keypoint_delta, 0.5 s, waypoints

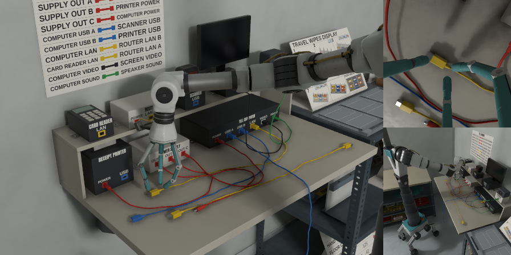R -99 740 1187, -8 100 -6, 81 10 58, 35, tips 0 -41 199, 13 8 199, -13 8 199. Base. Camera 1621, 0 42 91, 100 1 0

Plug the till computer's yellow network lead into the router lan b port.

R498513501503501503495501497t500499500i500500500m500500501 B500500500
